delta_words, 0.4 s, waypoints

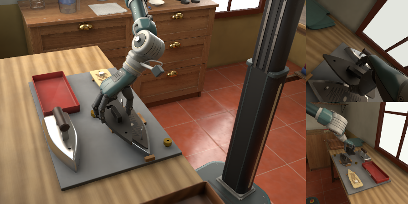R -82 562 769, 0 100 -2, -90 -1 -43, 65, tips 15 9 125, 24 88 126, 6 89 125, -10 43 56, -22 42 51. Base. Camera 669, 3 55 83, 100 -5 0

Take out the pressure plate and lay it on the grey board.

R left 28 down 34 near 34 tipaway 1 tipleft 1 close 15t505552483i498473497m499473493r500500500l500500500 B500500500
